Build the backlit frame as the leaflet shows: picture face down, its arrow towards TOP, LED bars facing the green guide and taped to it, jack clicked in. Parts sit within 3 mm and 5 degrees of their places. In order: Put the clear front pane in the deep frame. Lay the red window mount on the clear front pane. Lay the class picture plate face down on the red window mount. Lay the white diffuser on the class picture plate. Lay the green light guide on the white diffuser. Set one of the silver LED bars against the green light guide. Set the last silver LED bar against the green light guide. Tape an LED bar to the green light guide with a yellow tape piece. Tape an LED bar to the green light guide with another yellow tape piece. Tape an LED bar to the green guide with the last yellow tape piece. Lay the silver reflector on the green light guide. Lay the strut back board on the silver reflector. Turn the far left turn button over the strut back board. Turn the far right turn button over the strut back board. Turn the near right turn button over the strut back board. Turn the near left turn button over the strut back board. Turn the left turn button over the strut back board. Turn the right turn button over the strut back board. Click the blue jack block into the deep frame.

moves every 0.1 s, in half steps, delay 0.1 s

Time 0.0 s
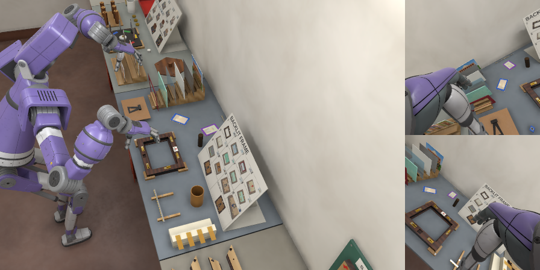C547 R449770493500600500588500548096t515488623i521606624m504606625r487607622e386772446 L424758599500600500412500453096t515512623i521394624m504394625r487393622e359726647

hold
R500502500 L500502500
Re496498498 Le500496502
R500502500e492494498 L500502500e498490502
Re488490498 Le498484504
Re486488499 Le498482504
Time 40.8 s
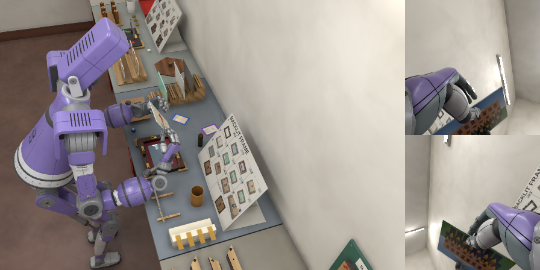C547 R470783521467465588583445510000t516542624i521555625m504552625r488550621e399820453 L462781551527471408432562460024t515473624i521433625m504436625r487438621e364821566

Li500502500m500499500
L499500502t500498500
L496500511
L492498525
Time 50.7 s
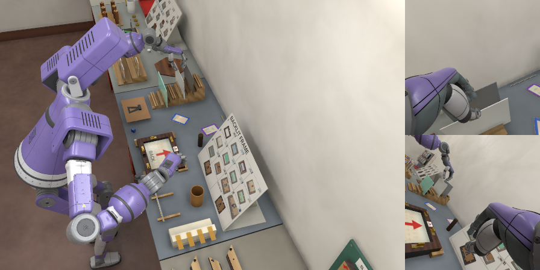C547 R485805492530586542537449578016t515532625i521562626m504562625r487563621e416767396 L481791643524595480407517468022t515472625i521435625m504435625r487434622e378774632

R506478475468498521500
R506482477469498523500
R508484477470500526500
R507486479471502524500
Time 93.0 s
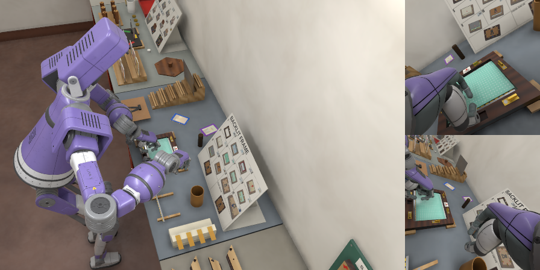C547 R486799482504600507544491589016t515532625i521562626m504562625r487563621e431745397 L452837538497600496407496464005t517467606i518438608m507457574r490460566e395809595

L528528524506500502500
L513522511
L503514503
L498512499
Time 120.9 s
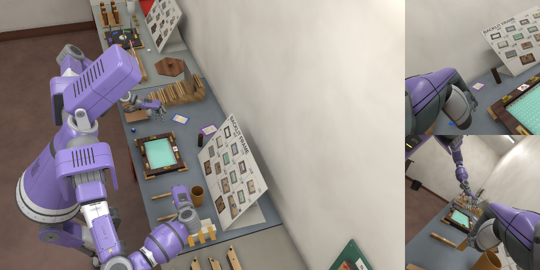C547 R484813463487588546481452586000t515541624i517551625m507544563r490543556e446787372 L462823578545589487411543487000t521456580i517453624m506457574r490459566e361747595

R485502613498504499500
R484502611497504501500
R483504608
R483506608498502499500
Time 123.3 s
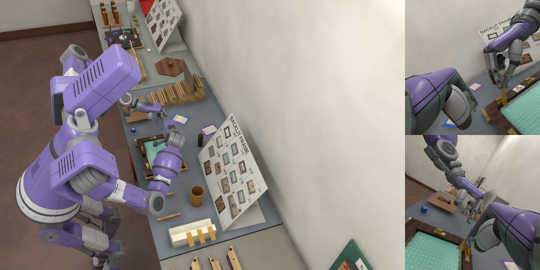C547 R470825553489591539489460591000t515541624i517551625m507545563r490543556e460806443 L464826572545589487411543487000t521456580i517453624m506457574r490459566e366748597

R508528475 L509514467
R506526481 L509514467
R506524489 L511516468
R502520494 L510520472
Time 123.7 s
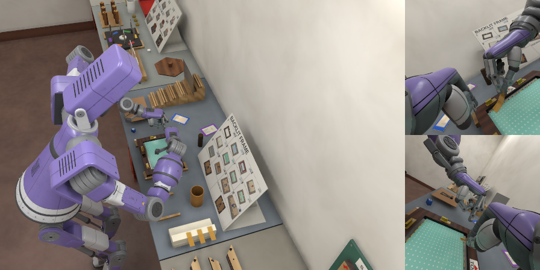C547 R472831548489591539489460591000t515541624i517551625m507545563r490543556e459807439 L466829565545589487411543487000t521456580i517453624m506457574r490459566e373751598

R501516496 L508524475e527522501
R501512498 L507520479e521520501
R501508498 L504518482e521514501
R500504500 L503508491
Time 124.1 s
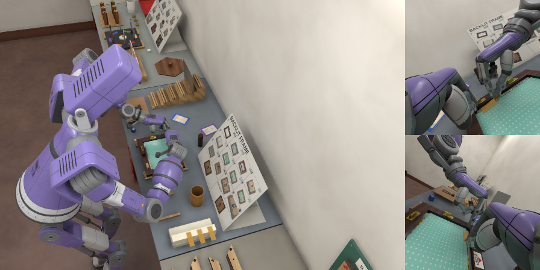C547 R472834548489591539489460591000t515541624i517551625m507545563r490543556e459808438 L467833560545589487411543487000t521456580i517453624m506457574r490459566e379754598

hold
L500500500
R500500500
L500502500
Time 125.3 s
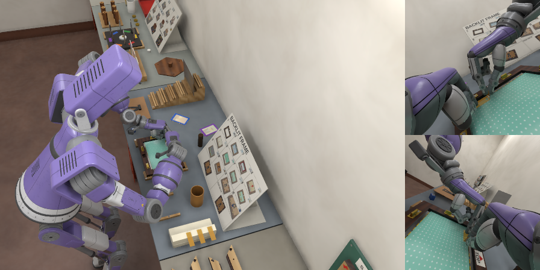C547 R472835548489591539489460591000t516540624i517551625m507545563r490543556e458808438 L468838558545588487411544487000t521456580i517452624m506457574r490459566e383757598

hold
hold
Rt501505498i500495498 Li500499500
Rt500501500i500500501
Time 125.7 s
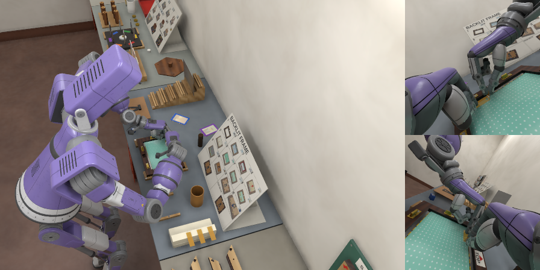C547 R472835548489591539489460591000t516540624i517551625m507544563r490543556e458808438 L468838558545588487411544486000t521456580i517453624m506457574r490459566e383757598

Rt500499500i500501500
Rt500498500i500502500
Rt500498500i500502500
Rt501498500i500503500
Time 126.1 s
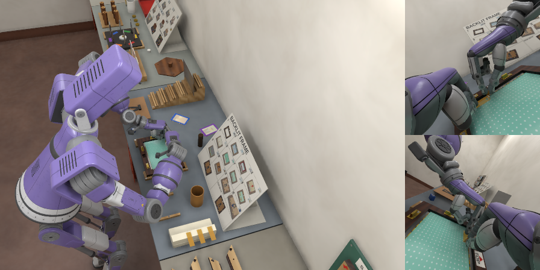C547 R472835548489591539489460591000t515538625i517552625m507545563r490543556e458808438 L468838558545588487411544486000t521456580i518453624m506457574r490459566e383757598

Rt500494500i499507500m500500503r500499504
Rt500494499i499507500m500499504r500499505
Rt500494499m500499508r500499506
Rr500499505 Li499498501
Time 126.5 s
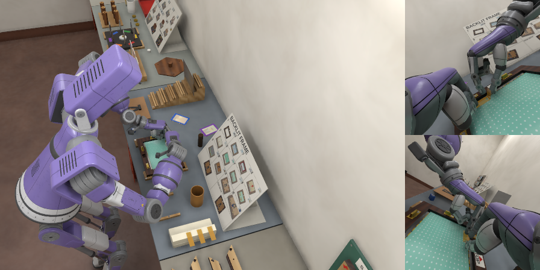C547 R472835548489591539489460591005t515532624i516559625m507544566r490542560e458808438 L468838558545588487411544486000t521456580i518453624m506457574r490459566e383757598

R501498498m500501504r500499505
R502496494t501500500m500500502 Li499496501
R503496492t501501500m499500502r500499502
R502498494t500503500
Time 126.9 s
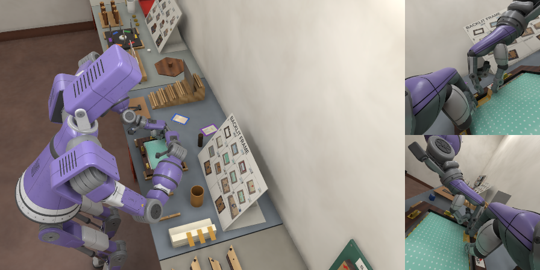C547 R472834547489591539489460591007t515530624i516561625m507544572r490541565e459808437 L468838558545588487411544486000t521456580i517452624m506457574r490459566e383757598

R502496494m500500502 Li499496501
R503494492
R504490493m500500501
R505486491t500500501 Li499496501
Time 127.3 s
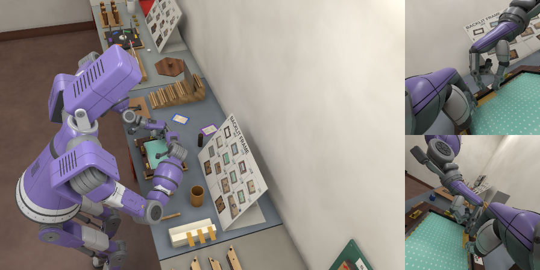C547 R472833545489591539489460591005t515532624i516561625m506543574r490540566e459808436 L468838558545588487411544486000t521456580i517452625m506457574r490459566e383757598

R504476487 L500500500i499496501
R506466483 L501490496
R511468461502500501500 L504486489i499496501
R517478425502498501500 L508494475i500498501
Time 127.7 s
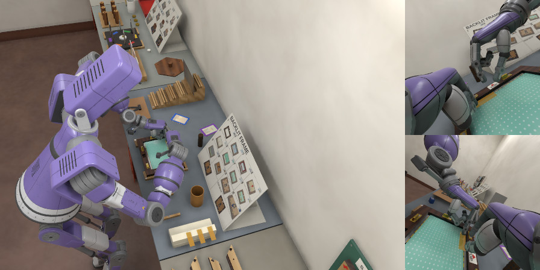C547 R474827542489591539489460591005t515532625i516561625m506543574r490540566e461807431 L468837557545588487411543486000t521456580i517451625m506457574r490459566e382757598

R521488399503498499500 L508506471i500501500
R524490392504498499500 L506514483
R522492391504496501500 L501514496
R523490394502496501500 L499508502
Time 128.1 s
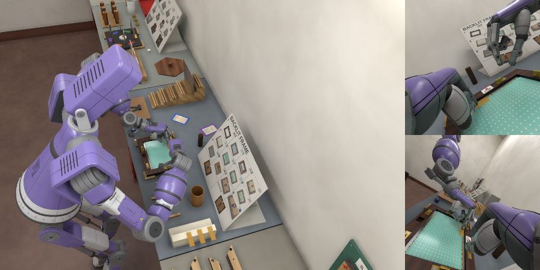C547 R478824521489590542488457590005t515532625i516561625m506543574r490540566e460805411 L470838553545588487411544486000t521456580i517452624m506457574r490459566e386759597

R524490392502496501500 L498502499
R523490394504496501500 L501490498
R525490394504496499500 L504488489
R524490392504496499500 L508494477e522502499
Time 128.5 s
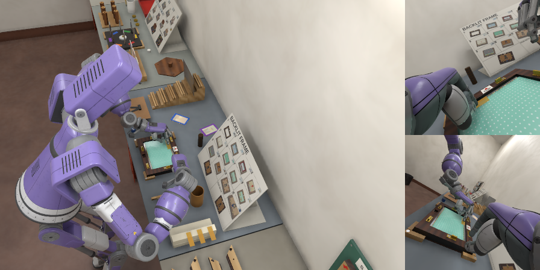C547 R483821497488589544486455588005t515532625i516561625m506543574r490540566e456798392 L470837553545588487411543486000t521456580i517453624m506457574r490459566e386759597

R524492392504494499500 L508504475
R525496394 L505514485
R527498395502496501500 L499516496
R527498395502496501500 L500508500
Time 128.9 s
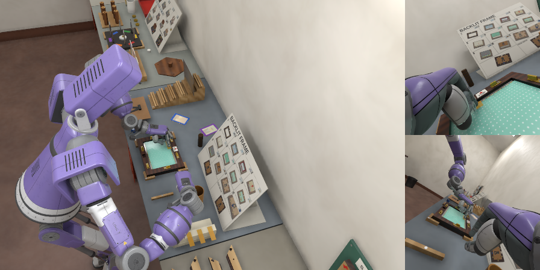C547 R488820474488588546483453586005t515532625i516561625m506543574r490540566e450791378 L471838548545588487411544486000t521456580i517453624m506457574r490459566e390760597

R528500391502496501500 L500500500
R527502395 L500488500
R527502395502496501500 L499470510
R526500391 L494452525
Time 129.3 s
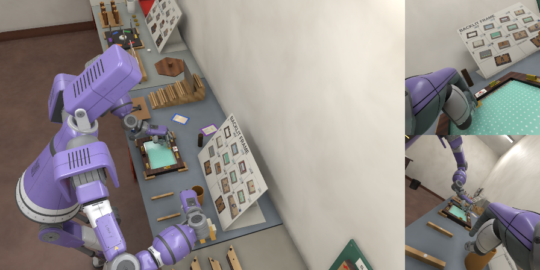C547 R494819451487587547481451585005t515532625i516561625m506543574r490540566e446784370 L471836549545588487411543486000t521456580i517453624m506457574r490459566e388759597

R526502393502496501500e498472480 L488444536
R525504394502496501500 L487444540
R525508394503494499500 L492456531
R527512395504492499500
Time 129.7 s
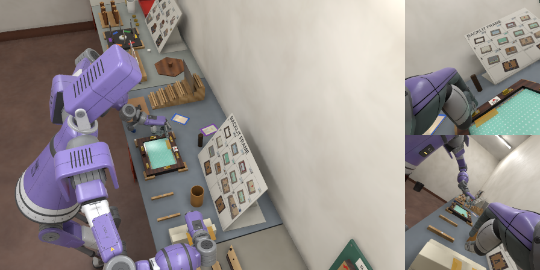C547 R500819427486586549478449583005t515532625i516561625m506543574r490540566e447779367 L469825556545588488411543486000t521456580i517453624m506457574r490459566e375751598

R521512418504494501500 L501496503
R511510461
R501506492
hold
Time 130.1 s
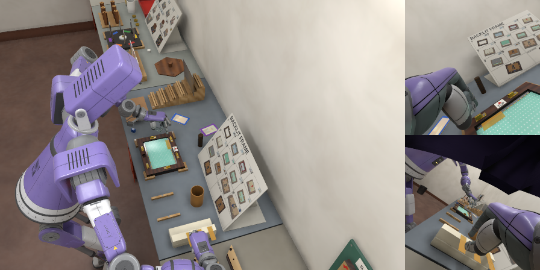C547 R503821413484584551475446581005t515532625i516561625m506543574r490540566e450780369 L469823557545588487411543486000t521456580i517453624m506457574r490459566e375751598

hold
hold
R502508501t500498500i499503500
R502514501t500493500i499508500
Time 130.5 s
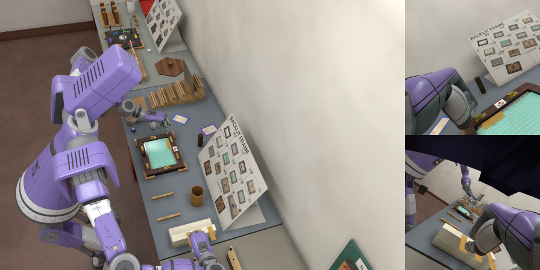C547 R503821413484585551475447581005t515532625i516561625m506544574r490540566e450780369 L469823557545588487411543486000t521456580i517453624m506457574r490459566e375751598

R499518502500498500500
R499520502
R499520502
R499520504
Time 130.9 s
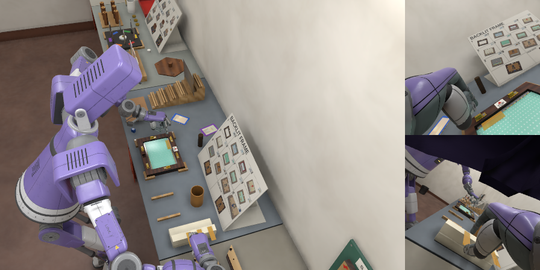C547 R503826414483585551474447581015t515526625i515568625m506544574r490540566e451782371 L469823557545588487411543486000t521456580i517453624m506457574r490459566e375751598

R497514509
R496508511
R497502508
R499500504
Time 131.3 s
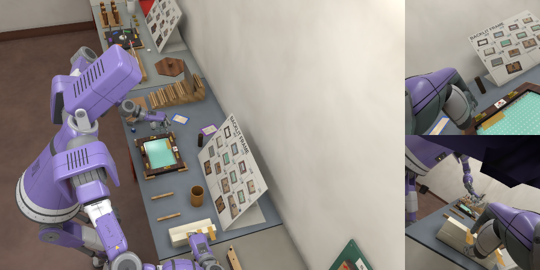C547 R502828416483585551474447581015t515526625i515568625m506544574r490540566e450783372 L469823557545588487411543486000t521456580i517453624m506457574r490459566e375751598

hold
hold
R501498498t500504500i500498500
R501494498t500506500i500495500
R501492498t500506500
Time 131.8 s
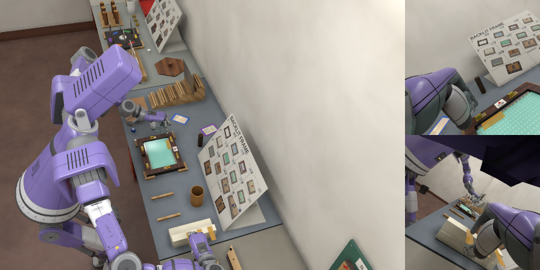C547 R502827416483585551474447581013t515527625i515567625m506544574r490540566e450783371 L469823557545588487411543486000t521456580i517453624m506457574r490459566e375751598

R501492498t500505500i500495500
R501492498t500505500i500495500
R500492500t500505500i500495500
R500494500t500505500i501495500
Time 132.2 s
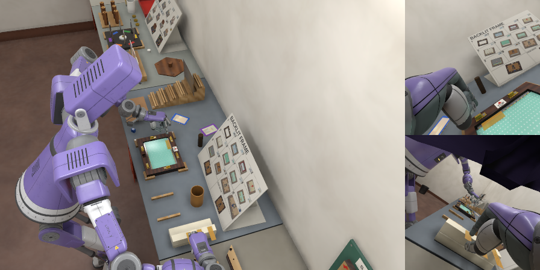C547 R502826415484585550474447581003t515534625i515561626m506543574r490540566e450782371 L469823557545588487411543486000t521456580i517453624m506457574r490459566e375751598

R500496500t500506500i501495500
R500496500t500505500i501495500
Rt500505500i500495500
R501500498i500495500
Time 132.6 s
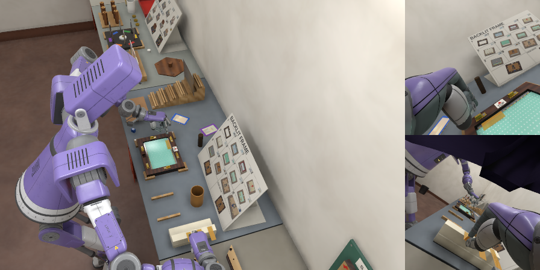C547 R502824415484585551474447581000t515540625i516555626m506543574r490540566e450782371 L469823557545588487411543486000t521456580i517453624m506457574r490459566e375751598

R501502496t500505498i500496498
Rt501509496i502492496m500500497r500501498
Rt501513495i502489495r500500497e501492496
R500496500m500500497r500500497
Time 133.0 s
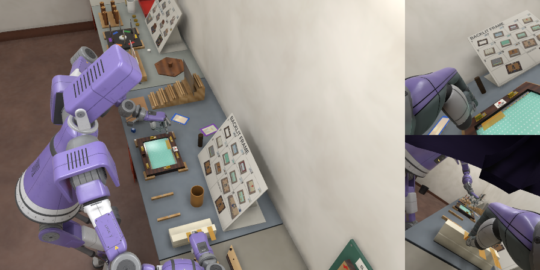C547 R502825415483585551474447581000t515542624i517554625m506544573r490541565e450782370 L469823557545588487411543486000t521456580i517453624m506457574r490459566e375751598

R499490502m500500497r500500497
R498486506m500500497r500500497
R497480508m500500497r500500497
R496474511m500500497r500500497
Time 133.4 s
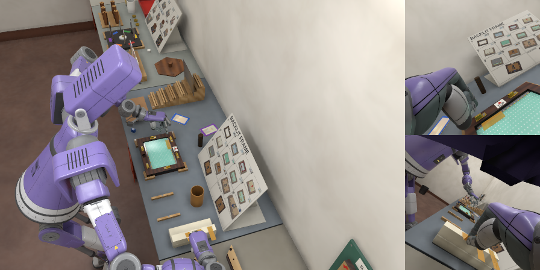C547 R502822416483585550474447581000t515543624i516553625m506544569r490540561e450780369 L469823557545588487411543486000t521456580i517453624m506457574r490459566e375751598

R497468514m500500497r500501497
R496460511
R494456517m500500497r500501498
R488470549498504499500
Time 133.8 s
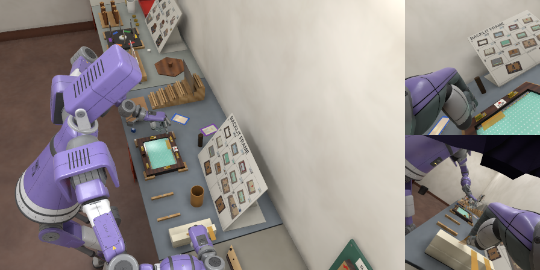C547 R501815418484585550474447581000t515543624i516553625m506544566r490541557e448777366 L469823557545588487411543486000t521456580i517453624m506457574r490459566e375751598

R480490586494508500500
R474500603495506503500m500501498r500501499e491508501
R473504605497504501500
R474504607498504499500
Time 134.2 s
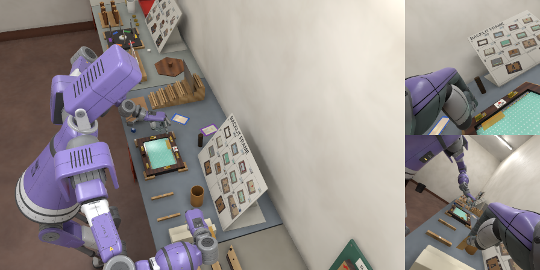C547 R497812436485587547478450584000t515543624i516553625m506545563r490542556e447778367 L469823557545588487411543486000t521456580i517453624m506457574r490459566e375751598

R474504609497504501500
R473502607497504501500
R473502607498504499500
R474502607498504499500e525530538
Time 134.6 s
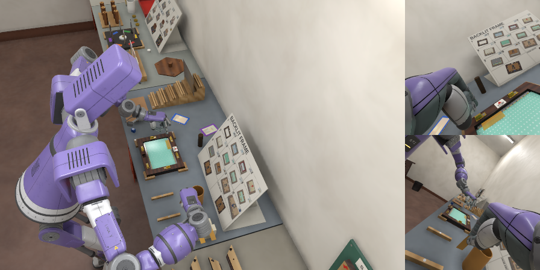C547 R491813460485588545480452586000t515543624i516553625m506545563r490543556e450786373 L469823557545588487411543486000t521456580i517453624m506457574r490459566e375751598

R475502606498504499500
R474502607498504499500
R476502610498504499500
R478506611497504501500
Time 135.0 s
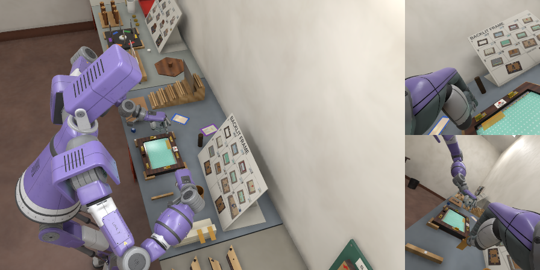C547 R485814483486589544483454587000t515543624i516553625m506545563r490543556e457793385 L469823557545588487411543486000t521456580i517453624m506457574r490459566e375751598

R481510607
R480512609498502499500
R481512607496502499500
R481516607
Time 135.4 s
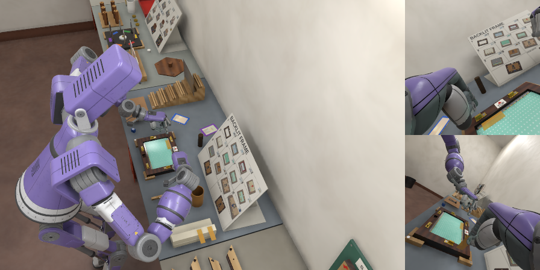C547 R481816506486590542484456588000t515543624i516553625m506545563r490543556e463800403 L469823557545588487411543486000t521456580i517453624m506457574r490459566e375751598

R480518609498502499500
R481522607494504500500
R483524595494504500500
R488516561496504499500
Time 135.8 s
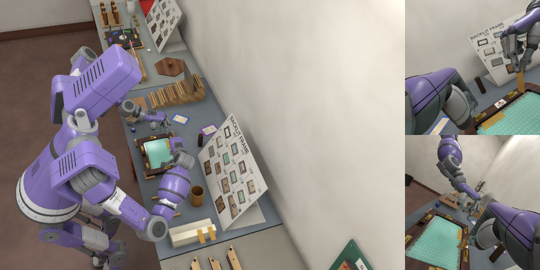C547 R477820529487591539486459590000t515543624i516553625m506545563r490543556e465803424 L469823557545588487411543486000t521456580i517453624m506457574r490459566e375751598

hold
Rt503510496r500501500
hold
R502502501 L500502500
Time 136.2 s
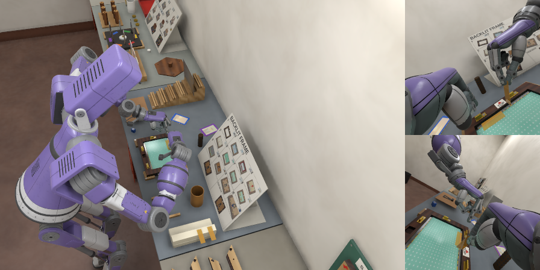C547 R476821534488591539487460591000t515543624i516553625m506545563r490543556e465804426 L469823557545588487411543486000t521456580i517453624m506457574r490459566e375751598

R504512499 L504508489
R506520494501498498500 L509512473
R508528482 L511514468500502500500
R509530473 L509514467
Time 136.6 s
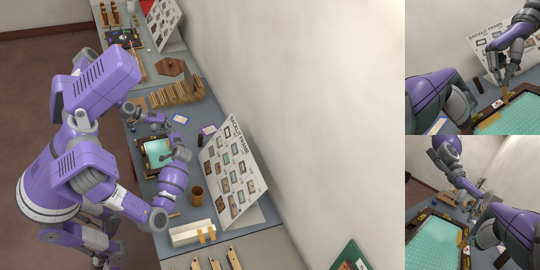C547 R477824533488591539486460591000t515543624i516553625m506545563r490544556e464804425 L470825553545588487411543486000t521456580i517453624m506457574r490459566e380753598

R510528472 L509514467e542512499
R508526475 L511514468
R506526483 L513514468
R504526489 L509516467
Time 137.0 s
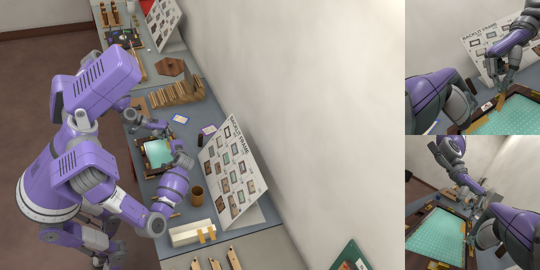C547 R479830528488591539486460590000t515543624i516553625m506545563r490544556e462805420 L472828546545588487411543487000t521456580i517453624m506457574r490459566e389757598

R502520494 L510518472
R501516496 L508522475
R501512498 L507522479
R500508500 L504518482
